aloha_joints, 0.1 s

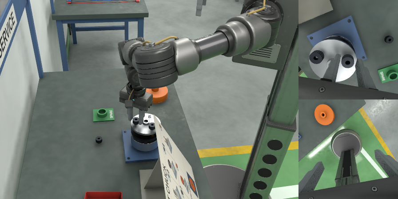R joints 115 14 -72 143 -83 34 -135, 300 -101 410, 0 0 -100, 0 -100 0, 110. L joints 90 55 -111 116 -71 -10 49, 426 365 143, 0 0 -100, 98 -18 0, 33. Torso joints 896. Base. Camera 130 1256 957, 21 -76 -61, -96 -29 3
[1.564, 0.956, -1.939, 2.032, -1.234, -0.167, 0.863, 0.30, 2.013, 0.244, -1.250, 2.499, -1.447, 0.588, -2.349, 1.00, 0.896, 0.000, 0.000, 0.000]

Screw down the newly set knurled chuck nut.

[1.547, 0.958, -1.918, 2.028, -1.245, -0.172, 1.417, 0.30, 2.010, 0.243, -1.252, 2.500, -1.447, 0.585, -2.348, 1.00, 0.897, 0.000, 0.000, 0.000]
